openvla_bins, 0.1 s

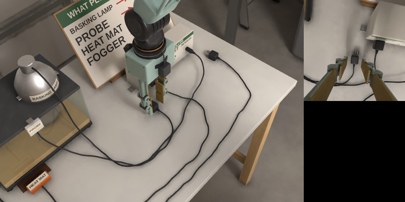R 8 3 1132, 6 61 79, 66 -61 43, 50. Camera 943, -6 -61 -79

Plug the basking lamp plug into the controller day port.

128 130 131 128 127 127 58
